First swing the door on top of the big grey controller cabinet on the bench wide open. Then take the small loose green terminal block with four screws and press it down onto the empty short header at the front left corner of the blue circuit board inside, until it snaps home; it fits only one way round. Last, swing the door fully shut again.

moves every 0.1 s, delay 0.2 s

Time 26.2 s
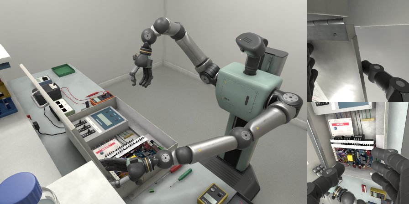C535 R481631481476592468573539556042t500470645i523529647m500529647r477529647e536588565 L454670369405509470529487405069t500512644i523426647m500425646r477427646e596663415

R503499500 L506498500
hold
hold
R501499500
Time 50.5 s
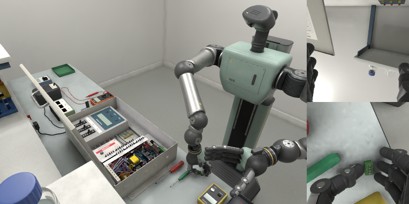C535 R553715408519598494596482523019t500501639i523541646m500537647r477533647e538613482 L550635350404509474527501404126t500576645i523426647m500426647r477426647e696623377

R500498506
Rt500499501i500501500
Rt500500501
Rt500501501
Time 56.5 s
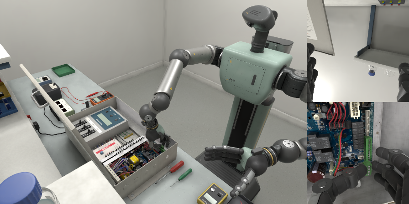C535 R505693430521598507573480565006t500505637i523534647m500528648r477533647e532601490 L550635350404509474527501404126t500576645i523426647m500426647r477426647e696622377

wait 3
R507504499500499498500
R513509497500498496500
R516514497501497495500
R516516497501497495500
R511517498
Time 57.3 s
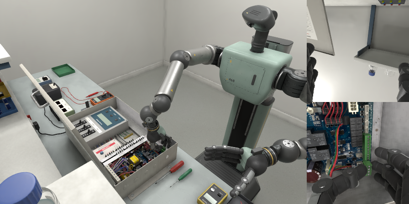C535 R509696429524597508571477567006t500505637i523534647m500528648r477533647e534604488 L550635350404509474527501404126t500576645i523426647m500426647r477426647e696622377

R505516500
R501512502499500499500
R501508503
R500503502500500500500
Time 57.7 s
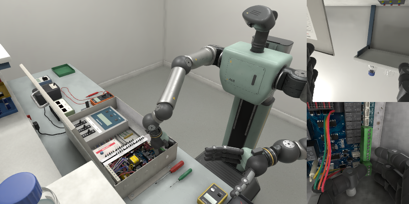C535 R513703428528596509569474568006t500505637i523534647m500528648r477533647e535609486 L550635350404509474527501404126t500576645i523426647m500426647r477426647e696622377

R501501502
hold
hold
Rt500496503m500506500
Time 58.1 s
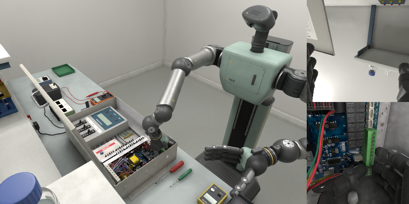C535 R513705428528596509568474568005t500505637i523534647m500528648r477533647e535610486 L550635350404509474527501404126t500576645i523426647m500426647r477426647e696622377

Rt500494504
Rt500491505m500506500
Rt500493504m500504500
Rt500493504m500501500
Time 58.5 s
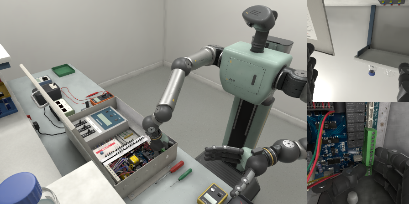C535 R513705428528596509568474568011t500503638i523534647m500532648r477533647e535610486 L550635350404509474527501404126t500576645i523426647m500426647r477426647e696622377

Rm500499500
Rt500494503
hold
Rt500495502
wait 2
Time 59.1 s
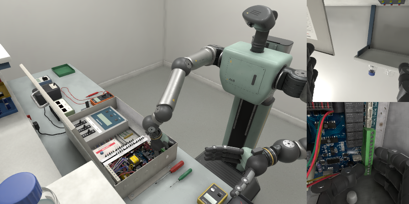C535 R513705428528596509568473568014t500502638i523534647m500533648r477533647e535610486 L550635350404509474527501404126t500576645i523426647m500426647r477426647e696623377

R500493502t500496502
R498484502t500497502
R492477506500501503500t500500501
R488476511500503506500t500502500m500501500
R487480513500503507500t500503499m500501499
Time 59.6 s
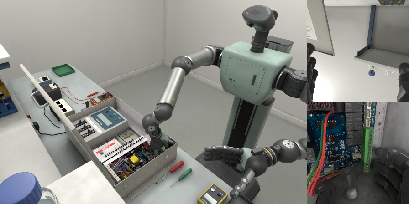C535 R512701428528596509569474568017t500499640i523534647m500533648r477533647e534606487 L550635350404509474527501404126t500576645i523426647m500426647r477426647e696623377

R488485512501502506500t500503498
R492491507
R497496503500501501500
hold
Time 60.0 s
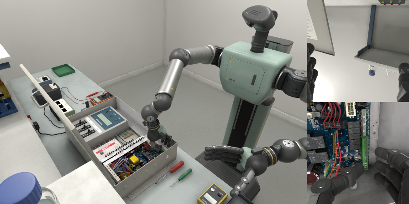C535 R506693432519598509573480565015t500501639i523534647m500534647r477533647e532599491 L550635350404509474527501404126t500576645i523426647m500426647r477426647e696622377

hold
hold
hold
R501500502
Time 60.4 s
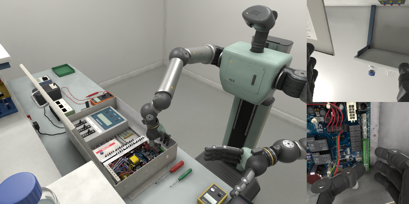C535 R506693432519598509573480565014t500502638i523534647m500534647r477533647e532599491 L550635350404509474527501404126t500576645i523426647m500426647r477426647e696623377

hold
hold
hold
Rt500497502i500502500m500502500r500485500
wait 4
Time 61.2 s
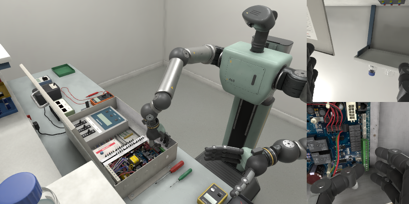C535 R506693432519598509573480565018t500500640i523536647m500535647r477520647e532599491 L550635350404509474527501404126t500576645i523426647m500426647r477426647e696622377

hold
hold
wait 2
R504506501500500498500
R508513500501500497500
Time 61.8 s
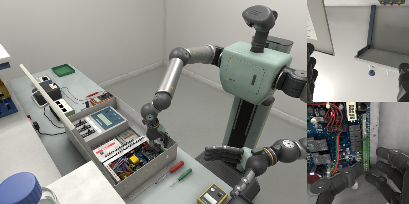C535 R506693432519598509573480565018t500500640i523536647m500536647r477518647e532599491 L550635350404509474527501404126t500576645i523426647m500426647r477426647e696623377

R509517499501500497500
R508517499501500497500
R505514500500500498500
R503512501
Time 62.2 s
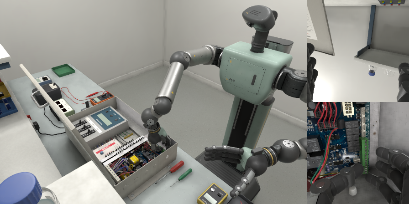C535 R509700431523597510572476565019t500499640i523536647m500536647r477518647e533605488 L550635350404509474527501404126t500576645i523426647m500426647r477426647e696623377

R501511502
R500511503
R501515503r500499501
R501517502r500498502
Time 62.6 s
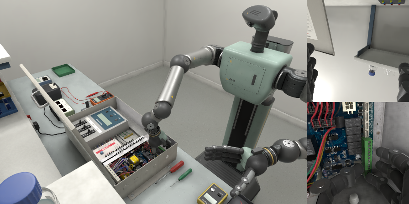C535 R510703431525597509572475565019t500499640i523536647m500536647r477519645e533608488 L550635350404509474527501404126t500576645i523426647m500426647r477426647e696622377

R500520502r500496504
R500522503r500492503
R501523503r500489502
R501521503r500489502
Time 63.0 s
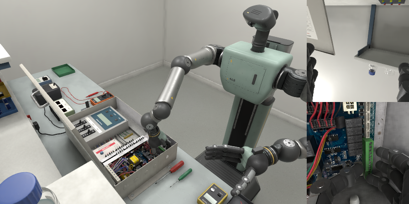C535 R510704430526596508572475565019t500499640i523536647m500536647r477519644e533610487 L551635351404509474527501404126t500576645i523426647m500426647r477426647e695622377

R500511503
R500499503r500489502
R497487503501500504500r500489502
R493477504500500505500r500492502
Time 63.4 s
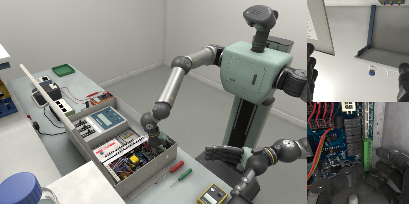C535 R510703431526596510571474565019t500499640i523536647m500536647r477516647e533608487 L550636350404509474527501404126t500576645i523426647m500426647r477426647e695623377

R493473506499501506500r500502501
R494478506499501505500r500508500
R496488504499500503500r500508499
R499496502r500506499
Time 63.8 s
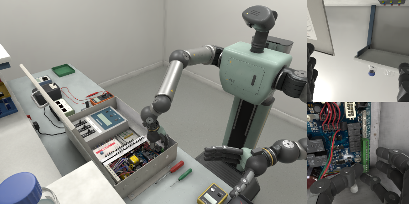C535 R506694432520598509573479565019t500499640i523536647m500536647r477512648e532600491 L550635350404509474527501404126t500576645i523426647m500426647r477426647e696623377

hold
hold
R499486503t500483504i500484500m500485500r500503500
R498471504t500475505i500488500m500488500r500507500 L498498503
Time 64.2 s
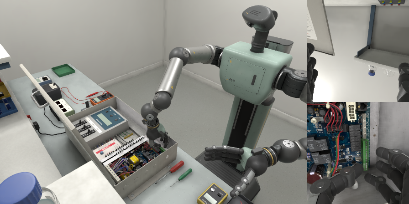C535 R506693432519598509573480565019t500499640i523536647m500536647r477517647e532599491 L550635350404509474527501404126t500576645i523426647m500426647r477426647e696623377

R496458505t500474504i500494499m500494500r500510500 L488498505499500500500
R494450508499500500500t500480502i500502500m500502500r500509500 L475499507
R491447516497500503500i500504500 L463499509498499499500
R488446526495501505500t500494500 L454498512
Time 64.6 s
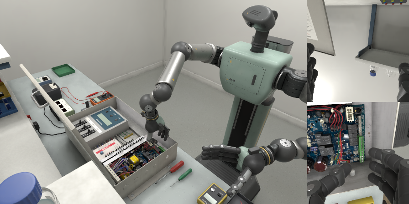C535 R504676433518598508574481565034t500475645i523527647m500527647r477526647e534589493 L545635351404509474526500404126t500576645i523426647m500426647r477426647e691623376

R486447534493501507500 L448497515497500499500e448498493
R486449536492501508500 L446497515497500499500
R486447537491501508500 L443496514497499500500
R486448535492501508500 L443497514498499500500
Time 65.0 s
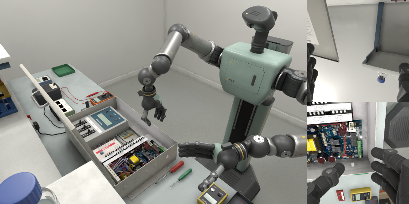C535 R498653446508600498576495565041t500470645i523529647m500528647r477528647e530572515 L522635356404509473527496404126t500576645i523426647m500426647r477426647e669623373

R486450535492501509500 L444499514498499499500
R486449535492501509500 L444499513497499499500
R487451535492501508500 L448498513497499499500e443499518
R487452534493501508500 L450498513498499499500e447496521
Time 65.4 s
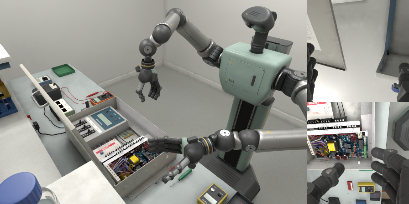C535 R491631460495599484576514563041t500469645i523529647m500529647r477529647e530561540 L497634362405509472528492404126t500576645i523426647m500426647r477426647e644623377

R488456532493501507500 L455499511
R489458528493501507500 L460500509498500500500
R491463524494501506500 L466498508498500500500
R493468521495500505500 L471499507
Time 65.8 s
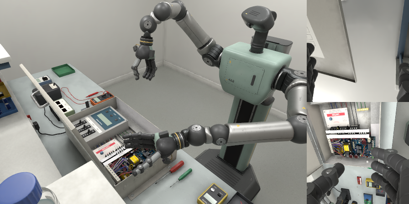C535 R485611474484595473574530560041t500469645i523529647m500529647r477529647e535556557 L476634367405509471528489405126t500576645i523426647m500426647r477426647e623622387

R495473518496500504500e507493514 L477499505499499499500
R496479514497501504500 L483499504
R499488508 L491498502
R501497502 L499500500
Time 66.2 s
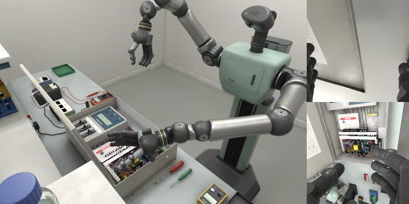C535 R481599481477592467572539557041t500469645i523529647m500529647r477529647e538554566 L465633370405509470528487405126t500576645i523426647m500426647r477426647e611622396

hold
hold
hold
hold
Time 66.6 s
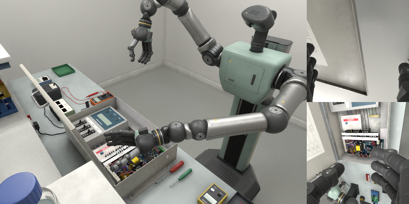C535 R481599482476592467572539557041t500469645i523529647m500529647r477529647e538554566 L464634369405509470529487405126t500576645i523426647m500426647r477426647e610622397

R502498501 L503498501
L504498500
R503499499
hold
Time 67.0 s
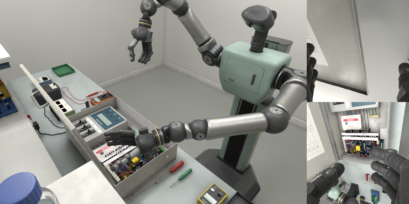C535 R481598482476591467572539557041t500469645i523529647m500529647r477529647e538554566 L464633370405509470528487405126t500576645i523426647m500426647r477426647e610622396

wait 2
Lt500502498
Lt500506497
Lt500491504
Lt500488505
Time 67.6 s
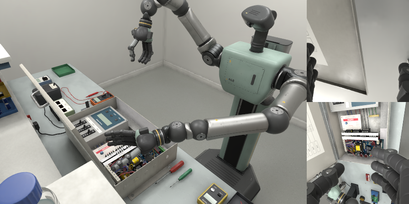C535 R481598482476592467572539557041t500469645i523529647m500529647r477529647e538554566 L464633370405509470529487405126t500576645i523426647m500426647r477426647e610622396

Lt500488505
Lt500488505
Lt500487504
Lt500487504
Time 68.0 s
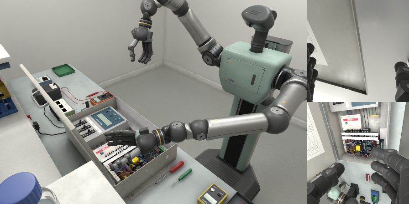C535 R481598482477592467572539557041t500469645i523529647m500529647r477529647e538554566 L464633370405509470529487405124t500568649i523426647m500426647r477426647e610622396

Lt500487503
Lt500488503
Lt500491502
hold
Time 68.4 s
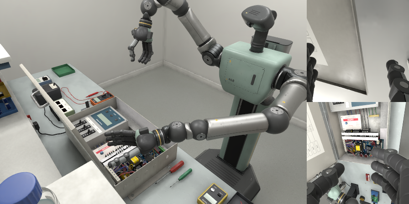C535 R481598482477592467572539557041t500469645i523529647m500529647r477529647e538554566 L464633370405509470529487405110t500554653i523426647m500426647r477426647e610622396

Lt500499500
hold
Lt500500499
L502499500t500499500
Lt500497500
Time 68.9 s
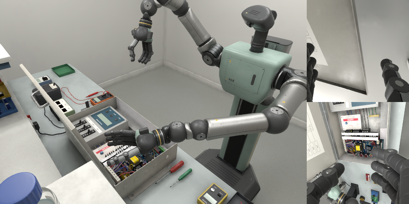C535 R481598482476592467572539557041t500469645i523529647m500529647r477529647e538554566 L464633370405509470529487405104t500548654i523426647m500426647r477426647e610622396

Lt500495501
L502499500t500496500
Lt500497500
R502500500 L502501500
R502505500e499506496 L502506500t500498500e498508502
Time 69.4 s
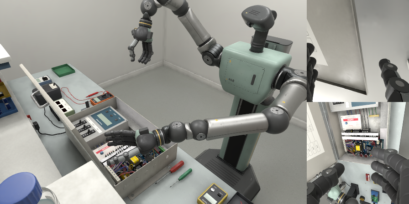C535 R481598482476592467572539557041t500469645i523529647m500529647r477529647e538554566 L464634370405509470529487405100t500544655i523426647m500426647r477426647e610622396

R502513500e499514495 L502512500t500497500e498515502
R501520500e499520496 L502519500t500497500e498521502
R501524499e497523498 L502524500t500497500e497524502
R502523500e497523498 L502524500t500497500e497524502
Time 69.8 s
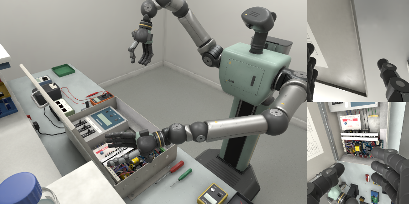C535 R481604482477592467572539557041t500469645i523529647m500529647r477529647e538559566 L464639370405509470529487405098t500541654i523426647m500426647r477426647e610628396

R502522500e498522498 L502522500t500497500e497524503
R502519500e499520497 L502519500e497522503
R502518500e499520496 L502518501t500498500e497521502
R502518500e499520496 L502517501t500498500e497520502
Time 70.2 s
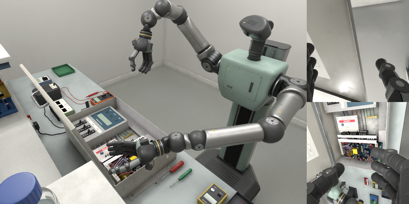C535 R481614482477592467572539557041t500469645i523529647m500529647r477529647e538569567 L464649369405509470529487405095t500539654i523426647m500426647r477426647e610638396

R502519500e499520496 L502518500e497521502
R502519500e499520496 L502519500e498522502
R502519500e499520496 L502520500t500499500e497522502
R502519500e499520496 L502519500e497521502
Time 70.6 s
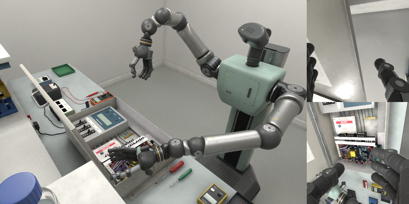C535 R481622482477592467572539557041t500469645i523529647m500529647r477529647e538578567 L464657370405509470529487405093t500537654i523426647m500426647r477426647e610646396

R502515500e500519495 L502515500e497519502
R501509500e502514493 L502509500t500499500e498514502
hold
hold
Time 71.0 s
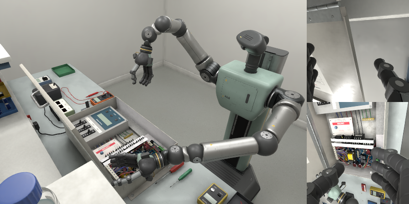C535 R481630482477591467572539557041t500469645i523529647m500529647r477529647e538586566 L464665370405509470529487405093t500537654i523426647m500426647r477426647e610654396

hold
hold
hold
R502500500 L492503500t500490497
